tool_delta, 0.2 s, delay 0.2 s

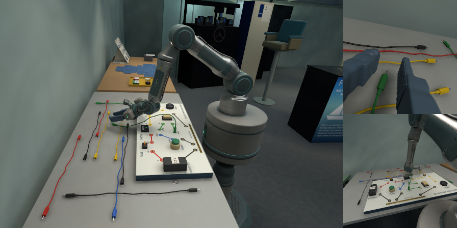R -282 568 1102, -85 42 32, 30 -12 95, 32. Base. Camera 629, 3 44 90, 100 -7 0

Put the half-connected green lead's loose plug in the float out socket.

R483497511500499497500
